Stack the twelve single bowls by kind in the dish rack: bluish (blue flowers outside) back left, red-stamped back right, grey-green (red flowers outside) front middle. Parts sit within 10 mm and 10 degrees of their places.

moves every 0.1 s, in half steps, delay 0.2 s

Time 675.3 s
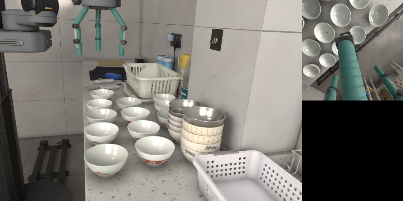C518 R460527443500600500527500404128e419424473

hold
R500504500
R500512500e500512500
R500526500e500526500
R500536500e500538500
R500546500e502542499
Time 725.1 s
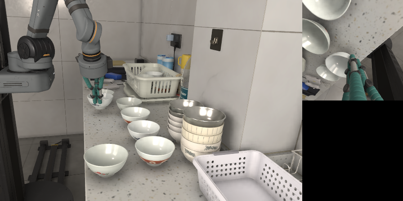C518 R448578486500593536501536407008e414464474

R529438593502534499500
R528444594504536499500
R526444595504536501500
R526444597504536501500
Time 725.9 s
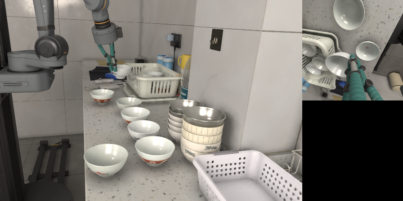C518 R459554522516593533460537416008e393459500

R536480594502538499500
R539488597504538499500
R541494598504540499500
R543498597501540497500
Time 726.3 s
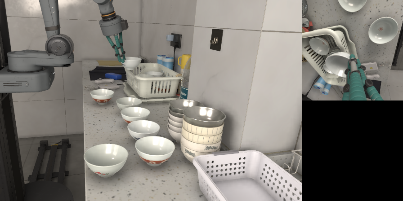C518 R466546543525593527438536431008e393460513

R544500599501540497500
R545500603501538497500
R545500603501538497500
R545500603501538497500
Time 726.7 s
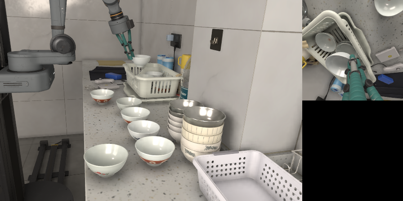C518 R476545566532593518418537455008e401459531

R545502601501534497500
R543508596501530497500
R540514586501526497500
R531516564503518497500
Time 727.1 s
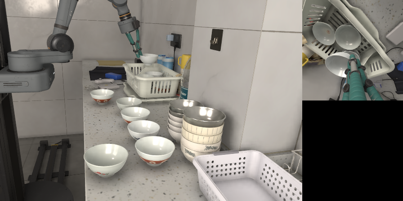C518 R485546589535593508409536479008e411462551

R520512542503510497500
R510504520
hold
hold
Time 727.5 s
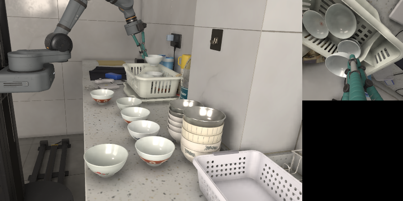C518 R492549603537593503407537493008e419469565

hold
hold
R500498500499500498500
R500508500
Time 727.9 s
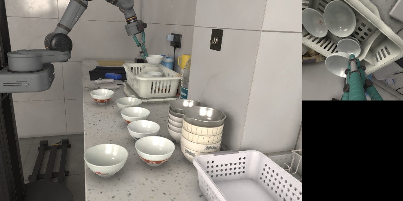C518 R492549604537593503407537493008e419469565

R500524500
R500544500
R500562500
R498568501
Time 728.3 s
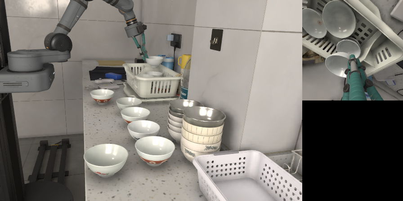C518 R492552604538593503408538493008e419469566

R498558501
R498542501
R500528500
R499520498
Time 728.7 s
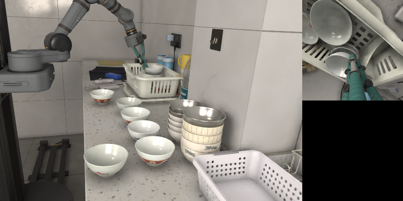C518 R492565604538593503408538493008e422472569

R499512498
R500508500500500500513
hold
hold
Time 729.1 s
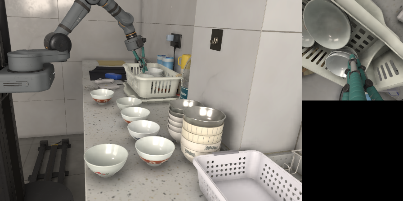C518 R492570604538593503408538493008e423473570

hold
hold
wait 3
R491482499
R485462498
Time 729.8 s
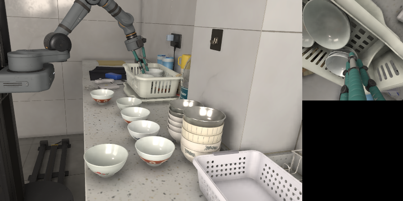C518 R492570604538593503408538493021e423473570

R476444497500498500500
R472440492500496500511
R468452472500486500500
R467472449498474501500
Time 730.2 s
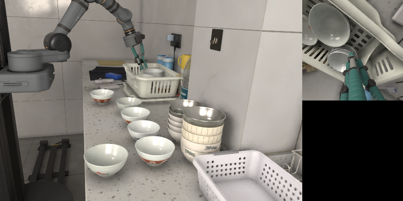C518 R489563604538593503408538492021e419470568

R467484429498466501500
R464488419499462503500e471472408
R464492419501462502500
R464498419501460502500
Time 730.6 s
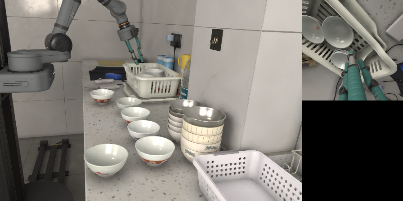C518 R482556594537592509411538477032e411463556

R466504425499460503500
R466508427499462503500
R469512428499462503500
R468516426499460503500
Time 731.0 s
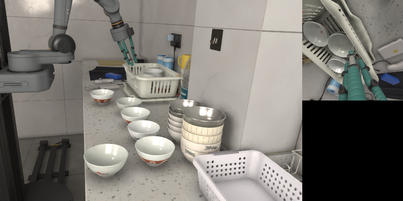C518 R475555577533592520421539452032e404459536

R467520429499460503500
R467522429501460502500
R469522428501460502500
R468522426501460502500
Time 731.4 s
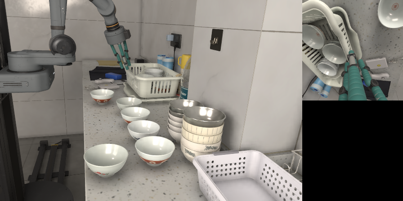C518 R468558562526593527438538431032e402459520

R466524427501460502500
R466526427499460503500
R466526427499462503500
R466526425500460500500
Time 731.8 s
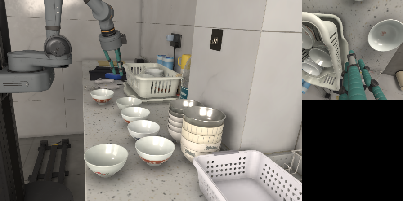C518 R461563546517592534461538416032e403459506

R465528423500460500500
R465528421498460501500
R467528420498464501500
R466528425498466501500
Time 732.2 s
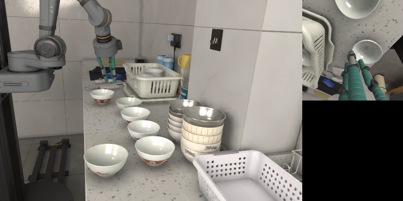C518 R454568532508592537483538409032e406459497

R475530447498474501500
R485528473498484501500e524510478
R493518492498492501500
hold
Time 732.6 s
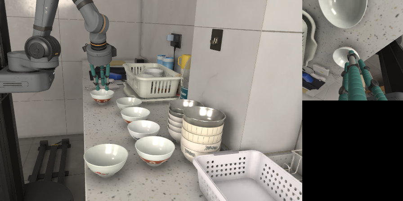C518 R447574515497592538508538408032e410461489

R500500500
hold
hold
hold
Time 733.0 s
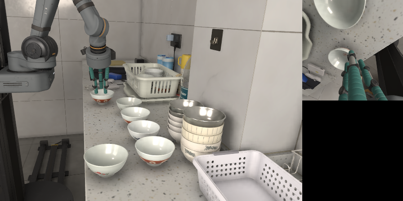C518 R446577514496593537512537408032e412461487

R498516507
R497532511e526512496
R498538513e530516495
R499534511500500500468e527516498
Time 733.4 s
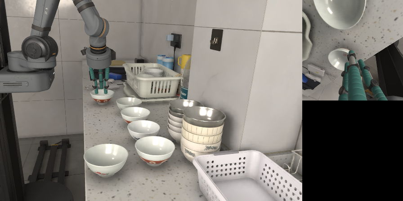C518 R446578514496593537512537408032e413462487

R499526509e519514500
R498518507
hold
R500502500
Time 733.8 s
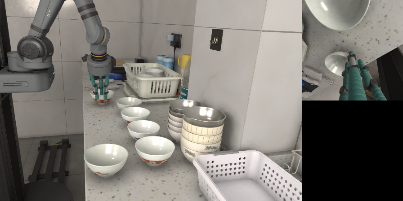C518 R445585517495593537512537408028e419465487

hold
hold
R506488505
R514474510e479494498
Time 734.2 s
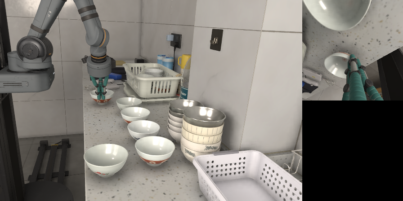C518 R445586517495593537512537408007e420466487

R522458516500504500500
R526444521502508499500
R538428528502516499500
R544416532503526501500
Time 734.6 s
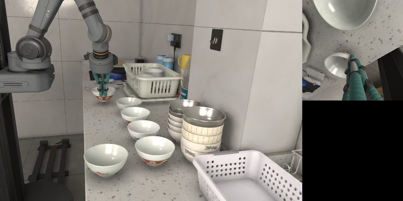C518 R448581519496593536511537408007e417464487

R546410534503534501500
R546412534502536499500
R546418534500536500500
R548424533500538500500
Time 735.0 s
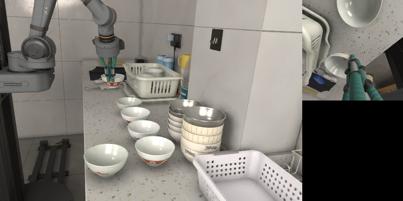C518 R456564525502593537494537407007e407460490

R551438534502538499500
R556452537502536499500
R564470536502536499500
R571486538502536499500
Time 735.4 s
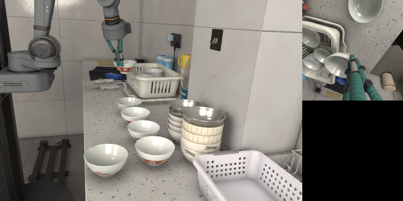C518 R467548533512593535469537412007e403459494

R576496541502536499500
R578502542501538497500
R581504544501536497500
R583506543501536497500
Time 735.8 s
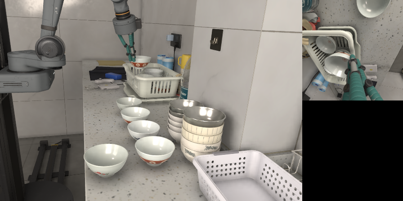C518 R481544541520593530446536424007e412460502

R580512542501534497500
R573514540501528496500
R556514531501518496500
R538510520501510497500
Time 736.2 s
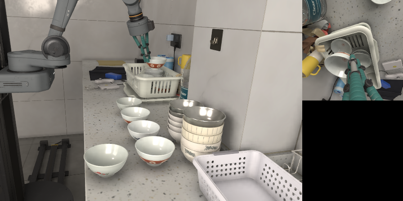C518 R499546550527593524428536441007e424463513

R519504509501504497500
hold
R500498500
hold
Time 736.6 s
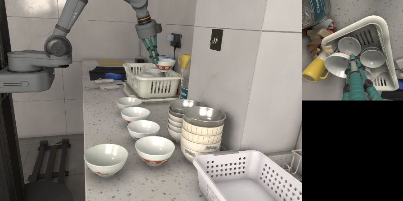C518 R508549555530593521423537448007e431466519

R500502500
R500518500
R498538501
R500564500
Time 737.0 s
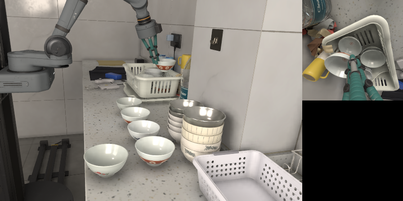C518 R508549555531593521423537448007e431466519

R500582500
R499578498
R499564498
R499544498
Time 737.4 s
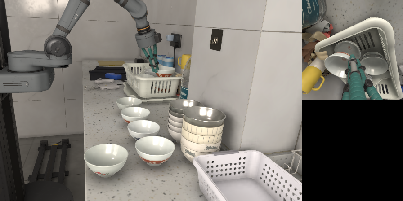C518 R508562555531593521423537448007e435468520

R497530499
R498518501
R498512501500500500514
R500506500
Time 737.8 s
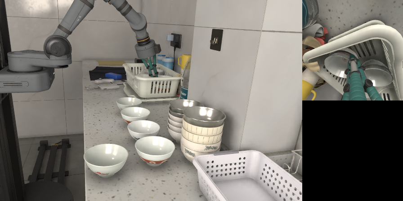C518 R508573555531593521423537448007e439471521

hold
hold
hold
hold
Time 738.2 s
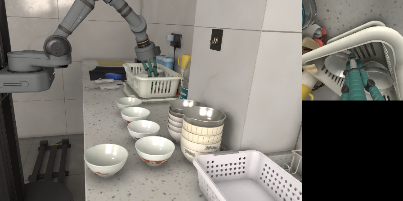C518 R508574555531593521423537448021e440471521

R494482495
R487462492e473486481
R479440486
R475428481500500500511
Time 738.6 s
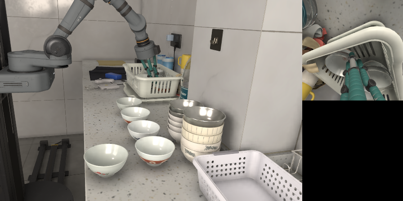C518 R507573555531593521423537448021e439470521

R475436472
R475452460
R473470433
R468484412
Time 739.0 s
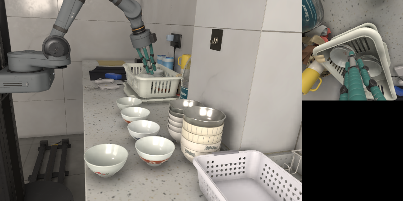C518 R502558550531593521423538448029e429465515

R466496398
R465504396
R466514398
R466522400
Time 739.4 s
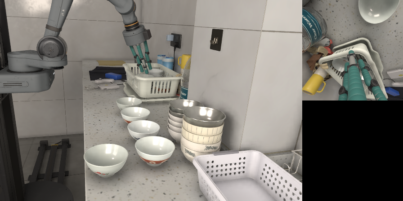C518 R495555530532592521423538448032e420462504

R468528399
R468530399
R466530398
R466530398
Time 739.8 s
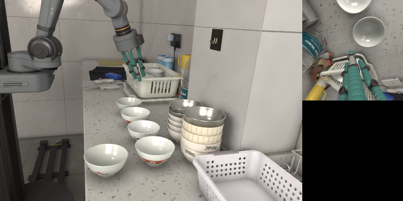C518 R489559511531593522423538448032e414461493

R466528398
R466528398
R466530398
R468530399
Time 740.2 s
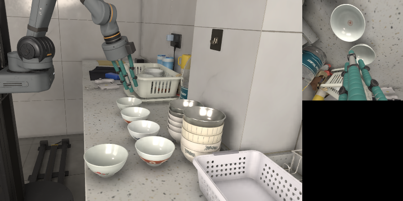C518 R481565489531593522423538448032e411462481

R471528407
R475526422
R485526446
R495526470
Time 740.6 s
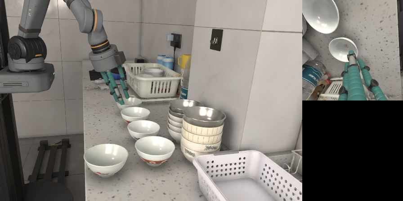C518 R474572466531593522423538448032e410465469

R501516489497502499500
R501506497
hold
hold
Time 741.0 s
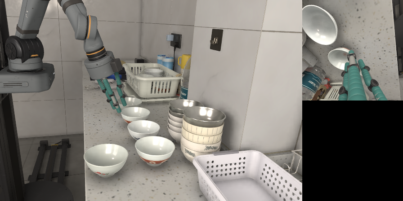C518 R473577460531593521423538449032e411467464

R506516505
R511532507
R513538508
R513534507500500500468
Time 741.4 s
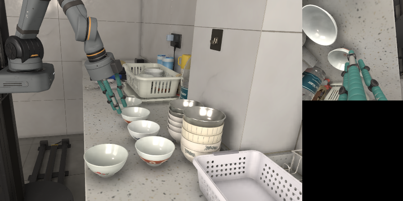C518 R473579461532593521423538449032e412467464

R508526506
R506518505
hold
R500502500
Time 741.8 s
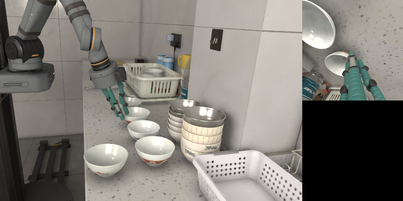C518 R476586462531593521423538448021e418471462

R500500500
Re495502497
hold
hold
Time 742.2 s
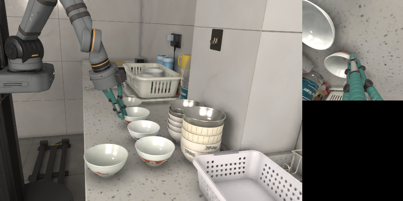C518 R476586462531593521423538449007e419471462

hold
R506486500
R512470505
R519454519
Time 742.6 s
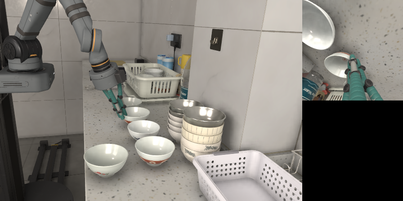C518 R476586462531593521423538448007e418472462

R522444537
R527436561
R533434578
R535438590
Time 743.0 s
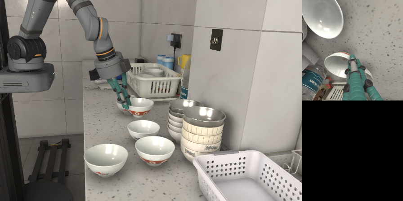C518 R480576468531593521423538449007e416468467

R534444594
R532444595
R532444595
R533444597
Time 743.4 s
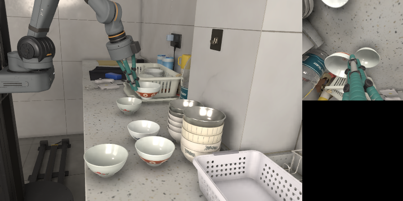C518 R487563487531593520423537448007e414463480

R533448597
R533450597
R531454599
R532464603e524502543
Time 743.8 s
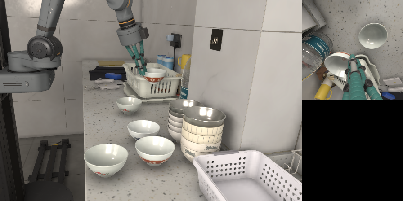C518 R494551507531593520423537448007e415462491

R531474606
R530488608
R530502610
R528512602
